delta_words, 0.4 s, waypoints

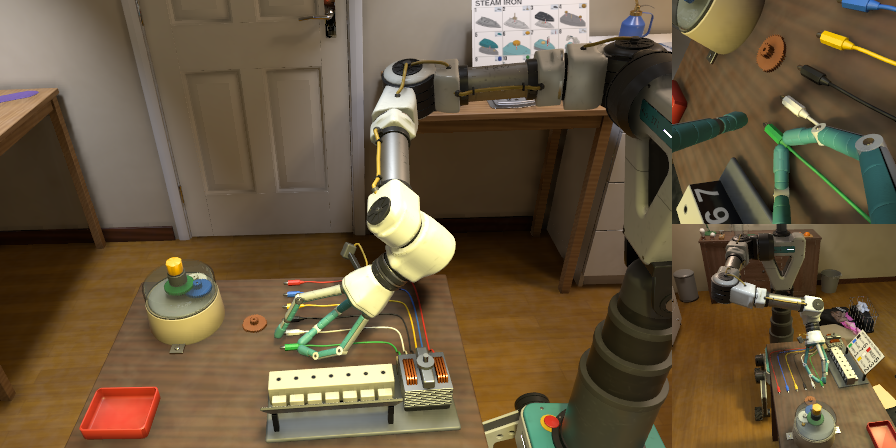R -90 710 679, -71 71 -3, 71 71 4, 28, tips 0 -47 200, 8 1 196, -6 1 195. Camera 719, -2 56 83, 100 4 0

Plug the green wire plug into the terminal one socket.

R right 0 tipnear 1 close 15t500501500i493503498m510498496
